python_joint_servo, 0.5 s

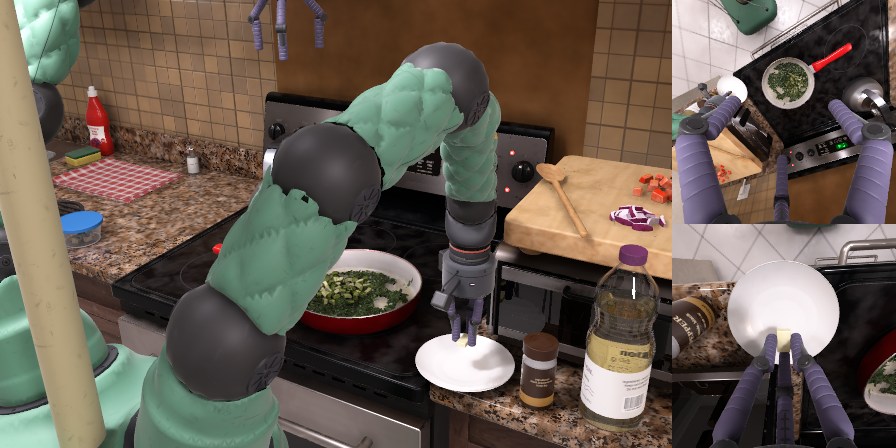R joints 6 30 31 79 -31 42 -11, 559 -221 72, 0 0 -100, -49 87 0, 19. L joints -22 30 -2 61 -19 98 20, 556 105 514, 0 0 -100, 0 100 0, 102. Torso joints 372. Camera -412 -611 758, 76 50 -42, 53 -84 -4
right.servo_j([0.097, 0.531, 0.538, 1.380, -0.537, 0.728, -0.201])
right.gripper.move(0.019)
left.servo_j([-0.382, 0.524, -0.031, 1.066, -0.328, 1.710, 0.356])
left.gripper.move(0.102)
torso.move(0.372)

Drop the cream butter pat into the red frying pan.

right.servo_j([-0.079, 0.662, 0.523, 1.262, -0.504, 0.785, -0.060])
